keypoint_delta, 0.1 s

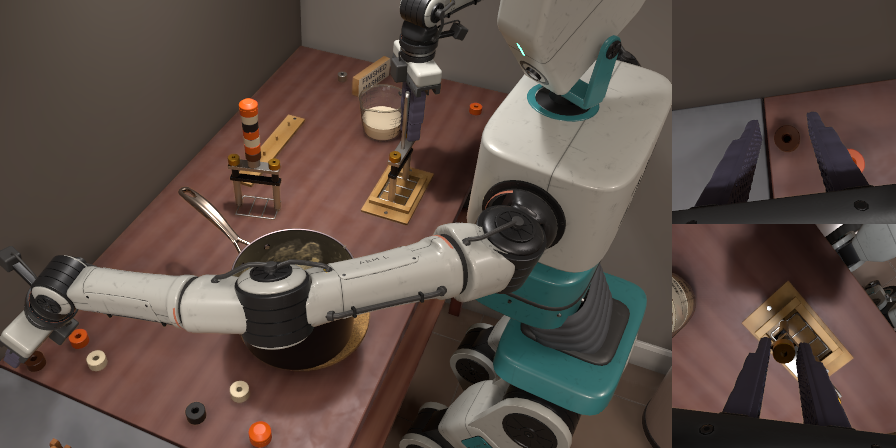R 151 804 1103, 0 100 0, 28 0 -96, 27. L -486 889 641, -52 83 22, 40 0 92, 48. Base. Camera 941, 0 69 72, 100 0 0

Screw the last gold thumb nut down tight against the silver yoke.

R500500500508500474492500526 B500500500
